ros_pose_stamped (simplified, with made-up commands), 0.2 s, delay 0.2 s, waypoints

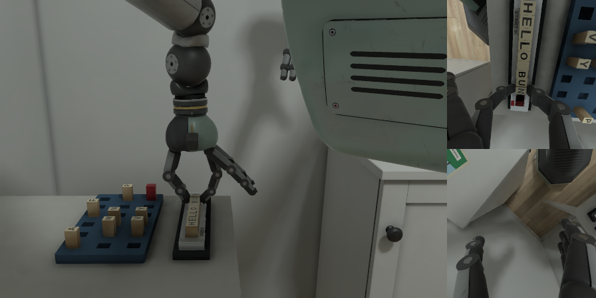R 412 -477 246, 0 0 -100, 0 100 0, 126, tips 0 -75 145, 23 74 147, 0 74 147, -23 74 147. L 430 -91 49, -6 2 -100, 77 64 -4, 14, tips 0 16 146, 23 -103 128, 0 -16 148, -23 -103 129. Base. Camera -24 403 325, 59 -76 -27, -78 -62 1
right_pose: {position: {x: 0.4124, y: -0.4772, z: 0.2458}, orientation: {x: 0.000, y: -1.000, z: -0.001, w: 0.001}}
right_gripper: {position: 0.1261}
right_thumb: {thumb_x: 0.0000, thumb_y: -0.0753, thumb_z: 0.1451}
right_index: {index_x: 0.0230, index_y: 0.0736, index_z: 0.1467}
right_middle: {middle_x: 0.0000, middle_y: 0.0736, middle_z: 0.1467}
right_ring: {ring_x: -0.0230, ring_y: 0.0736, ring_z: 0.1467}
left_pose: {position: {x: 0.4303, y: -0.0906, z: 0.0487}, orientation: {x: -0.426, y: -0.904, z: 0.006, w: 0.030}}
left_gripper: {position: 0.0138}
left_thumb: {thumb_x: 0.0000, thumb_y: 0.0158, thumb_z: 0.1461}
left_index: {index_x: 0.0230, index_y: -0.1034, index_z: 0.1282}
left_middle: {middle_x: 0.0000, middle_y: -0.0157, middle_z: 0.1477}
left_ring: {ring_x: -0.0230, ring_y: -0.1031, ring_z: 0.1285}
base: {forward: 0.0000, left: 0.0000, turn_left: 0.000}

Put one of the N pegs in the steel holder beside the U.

right_pose: {position: {x: 0.4124, y: -0.4773, z: 0.2457}, orientation: {x: 0.000, y: -1.000, z: 0.000, w: 0.000}}
left_pose: {position: {x: 0.4301, y: -0.0905, z: 0.0494}, orientation: {x: -0.426, y: -0.904, z: 0.006, w: 0.030}}
left_gripper: {position: 0.0161}
left_thumb: {thumb_x: 0.0000, thumb_y: 0.0171, thumb_z: 0.1460}
left_index: {index_x: 0.0230, index_y: -0.1025, index_z: 0.1290}
left_middle: {middle_x: 0.0000, middle_y: -0.0169, middle_z: 0.1477}
left_ring: {ring_x: -0.0230, ring_y: -0.1036, ring_z: 0.1289}
base: {forward: -0.0002, left: 0.0005, turn_left: 0.000}
